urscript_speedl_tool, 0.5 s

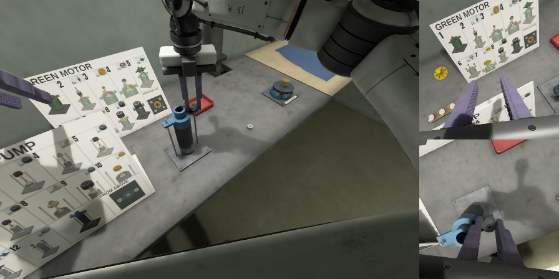R -52 315 380, -1 100 0, 99 1 13, 24. L -372 196 255, -17 82 54, 95 0 30, 43. Base. Camera 528, 0 79 61, 100 0 0

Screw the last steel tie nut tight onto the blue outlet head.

speedl(in_tool([-0.002, 0.000, -0.020, 0.00, 0.00, 0.00]), a=5) # right
rq_move(177) # right
speedl(in_tool([0.000, 0.000, 0.000, 0.00, 0.00, 0.00]), a=5) # left
rq_move(169) # left
set_base([0.000, 0.000, 0.000])
